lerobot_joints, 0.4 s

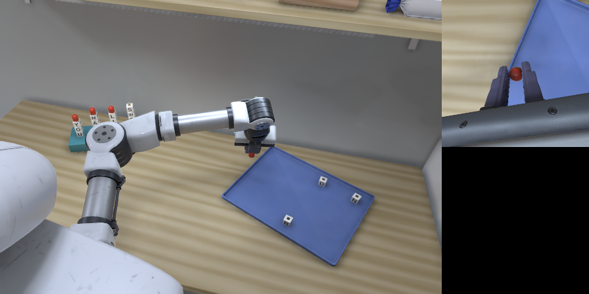R joints -32 99 85 92 104 89 -78, 853 -105 139, 38 13 -91, 32 -95 0, 19. Torso joints 570. Base. Camera 91 -289 867, 69 26 -68, 36 -93 2
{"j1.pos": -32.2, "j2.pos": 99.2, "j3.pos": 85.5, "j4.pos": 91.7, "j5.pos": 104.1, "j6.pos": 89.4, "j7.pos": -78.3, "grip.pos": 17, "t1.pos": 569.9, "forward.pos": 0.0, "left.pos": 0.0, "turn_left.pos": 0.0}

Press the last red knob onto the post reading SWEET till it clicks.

{"j1.pos": -43.1, "j2.pos": 99.0, "j3.pos": 83.5, "j4.pos": 92.2, "j5.pos": 103.6, "j6.pos": 88.6, "j7.pos": -70.7, "grip.pos": 0, "t1.pos": 570.6, "forward.pos": 0.0, "left.pos": 0.0, "turn_left.pos": 0.0}
